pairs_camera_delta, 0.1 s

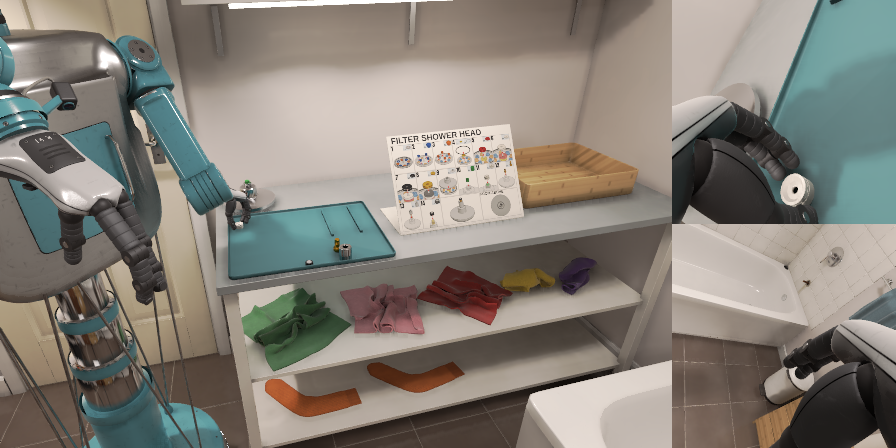R -222 43 434, 3 88 47, 88 20 -43, 96, tips 15 -12 123, 21 106 124, 4 106 125. L -306 -5 1395, 3 88 47, -48 42 -77, 33, tips 15 -23 124, 24 -71 125, 6 -71 125. Base. Camera 1465, -3 -88 -47

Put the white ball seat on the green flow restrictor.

R: position x=+0 y=+0 z=+0 | L: position x=+0 y=+2 z=+1 rotation rx=+0.0 ry=+0.0 rz=+0.0 grip=+1 thumb thumb_x=+0 thumb_y=+0 thumb_z=+0 index index_x=+0 index_y=+0 index_z=+0 middle middle_x=+0 middle_y=+0 middle_z=+0 | base forward=+0 left=+0 turn_left=+0.0
